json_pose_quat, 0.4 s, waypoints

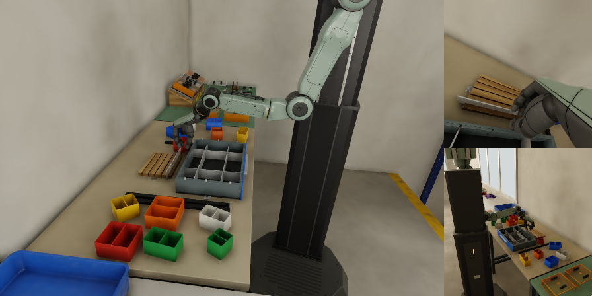R 190 -568 110, 0 -1 -100, -12 -99 1, 14, tips 19 40 149, 31 72 150, 8 73 150, -13 48 79. Base. Camera 1214 -26 653, -85 -30 -43, -35 94 4
{"arm": {"position": [0.190, -0.568, 0.110], "rotation": [0.005, 0.998, -0.059, -0.001], "gripper": 0.014, "thumb": [0.019, 0.040, 0.149], "index": [0.031, 0.072, 0.150], "middle": [0.008, 0.073, 0.150], "ring": [-0.013, 0.048, 0.079]}, "base": [0.000, 0.000, 0.000]}

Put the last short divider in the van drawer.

{"arm": {"position": [0.223, -0.604, 0.100], "rotation": [-0.002, 0.993, 0.122, 0.002], "gripper": 0.013, "index": [0.031, 0.073, 0.150], "middle": [0.008, 0.072, 0.150]}}
